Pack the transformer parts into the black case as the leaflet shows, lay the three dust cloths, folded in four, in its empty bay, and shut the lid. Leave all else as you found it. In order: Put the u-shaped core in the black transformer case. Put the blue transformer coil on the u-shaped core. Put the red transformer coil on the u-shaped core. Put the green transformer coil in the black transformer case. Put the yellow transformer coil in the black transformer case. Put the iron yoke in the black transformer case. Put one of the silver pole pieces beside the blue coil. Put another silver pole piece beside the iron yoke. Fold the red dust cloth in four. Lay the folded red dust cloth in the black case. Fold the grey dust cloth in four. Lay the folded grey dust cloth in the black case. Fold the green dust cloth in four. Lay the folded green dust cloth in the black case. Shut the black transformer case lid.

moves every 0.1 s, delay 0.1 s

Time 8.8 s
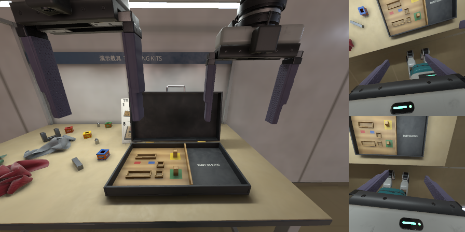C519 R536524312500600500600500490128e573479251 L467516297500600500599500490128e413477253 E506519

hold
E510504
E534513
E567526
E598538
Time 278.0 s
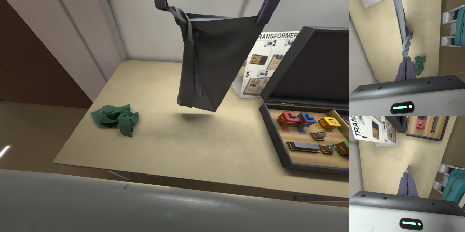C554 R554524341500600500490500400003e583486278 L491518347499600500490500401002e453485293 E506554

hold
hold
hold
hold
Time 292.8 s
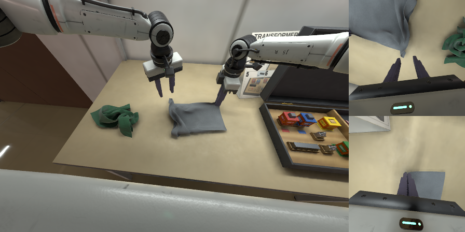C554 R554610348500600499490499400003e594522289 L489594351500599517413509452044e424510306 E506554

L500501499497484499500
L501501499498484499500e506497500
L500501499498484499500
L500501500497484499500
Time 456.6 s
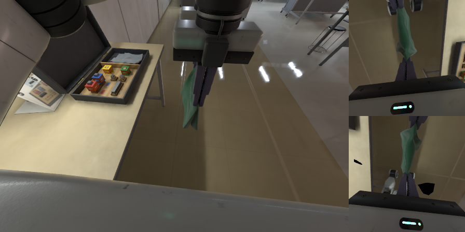C554 R515559304500600500600500491004e587495286 L519563343500600500400500509003e456505307 E506554

B563500500
B566500500
B568500500
B570500500
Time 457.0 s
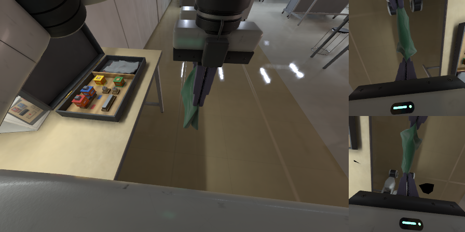C554 R515559304500600500600500491004e587495286 L519563343500600500400500509003e456505307 E506554

B571500500
B571500500
B571500500
B570500500
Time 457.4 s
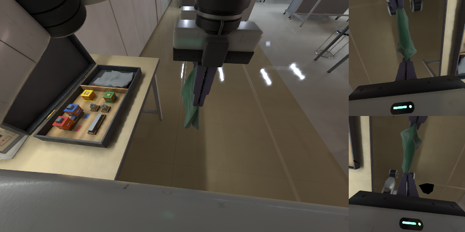C554 R515559304500600500600500491004e587495286 L518563343500600500400500509003e456505307 E506554

B568500500
B566500499
B563500499
B560500500
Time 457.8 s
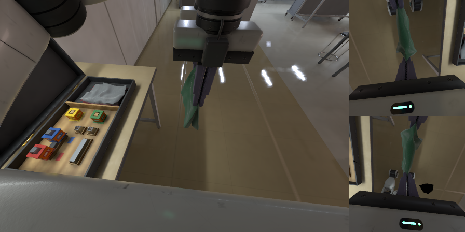C554 R515559304500600500600500491004e587495286 L519563343500600500400500509003e456505307 E506554

B557500500
B552500500
B547500500
B542500500
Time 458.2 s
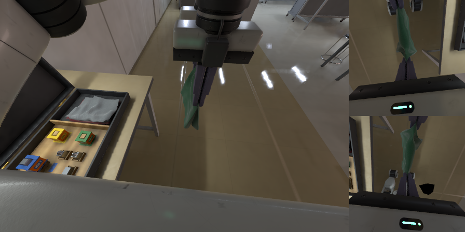C554 R515559304500600499600500491004e587495285 L518563343500600500400500509003e456505306 E506554

B537500500
B531500500
B524500500
B518500500
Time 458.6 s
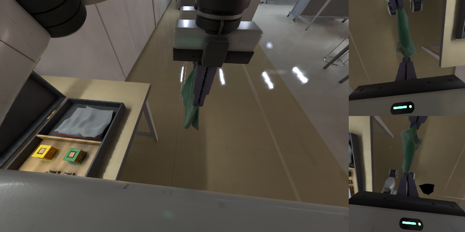C554 R515559304500600499600500491004e587495283 L518563343500600500400500509003e456505304 E506554

B512500500
hold
B501500504
B500500512
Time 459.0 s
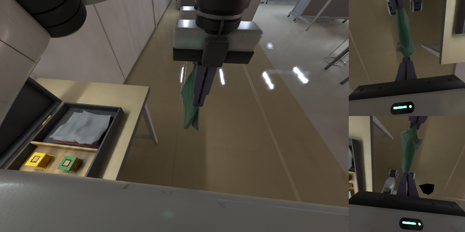C554 R515559304500600499600500491004e587495283 L518563343500600500400500509003e455505303 E506554

B501500523
L499500501 B503500533
R499500500 B504500542
L499500500 B504500550
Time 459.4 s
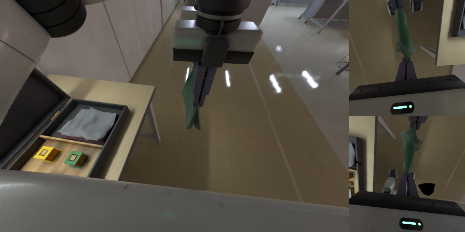C554 R515559304500600500600500491004e586495284 L518563343500600500400500509003e454505303 E506554

R499500500 L499500500 B504500557
L499500500 B504501564
B504501570
R499500500500499500500 L499500500 B505500574
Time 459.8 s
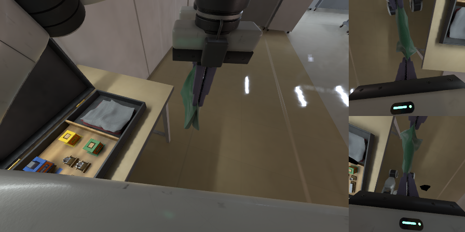C554 R515559304500600500600500491004e584495285 L518563343500600500400500509003e452505302 E506554

B505500576
B505500578
B505500578
L499500500500499500500 B505501577
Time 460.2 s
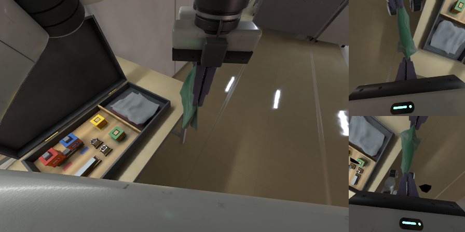C554 R515559304500600499600500492004e584495286 L518563343500600500400500509003e452505302 E506554

L500500500 B505501574
B505500570
B504500565
L501500499500500501500 B504500558
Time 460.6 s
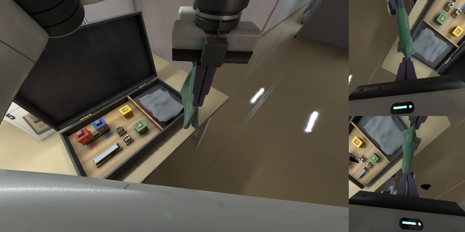C554 R515559304500600499600500492004e585495285 L518563343500600500400500508003e453505303 E506554

B504500551
R501500500 B503500543
B502500534
L501499500 B501500524
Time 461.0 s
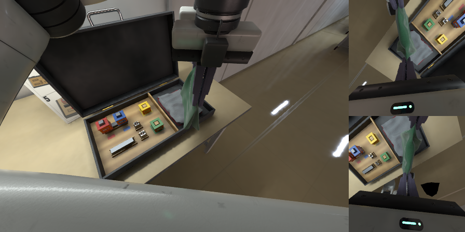C554 R515559304500600499600500492004e586495284 L518563343500600500400500508003e454505303 E506554

B501500514
R501500500 L502500500
hold
hold
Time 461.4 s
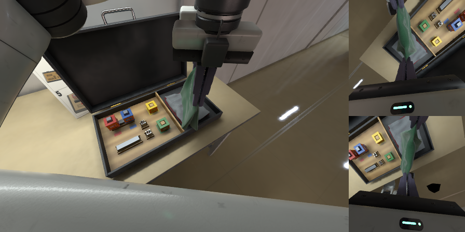C554 R515559304500600500600500492004e587495282 L519563343499600500400499508003e456505303 E506554

L499500500
L499500500
hold
hold
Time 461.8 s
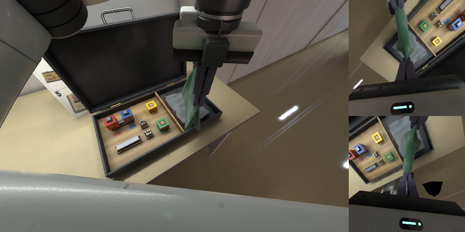C554 R515559304500600500600500492004e587495283 L518563343499600500400499508003e456505303 E506554

hold
hold
hold
hold
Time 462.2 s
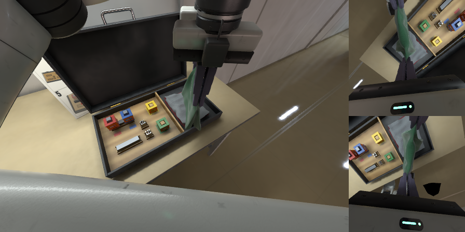C554 R515559304500600500600500492004e587495283 L518563343499600500400499508003e456505303 E506554

hold
hold
hold
hold
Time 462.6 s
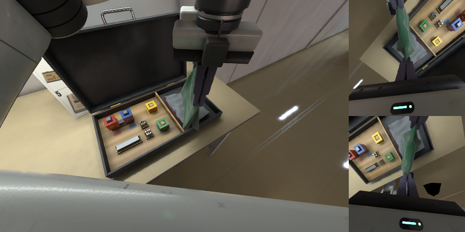C554 R515559304500600500600500492004e587495283 L518563343499600500400499508003e456505303 E506554

hold
hold
hold
hold
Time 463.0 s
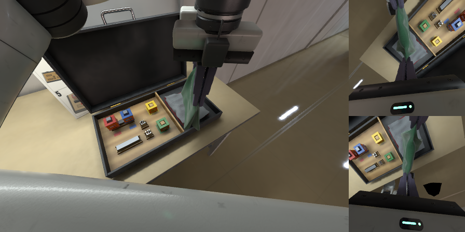C554 R515559304500600500600500492004e587495283 L518563343499600500400499508003e456505303 E506554

hold
hold
hold
hold
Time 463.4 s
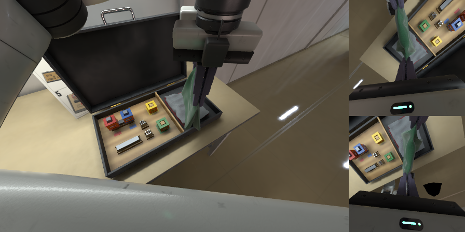C554 R515559304500600500600500492004e587495283 L518563343499600500400499508003e456505303 E506554

hold
hold
hold
hold
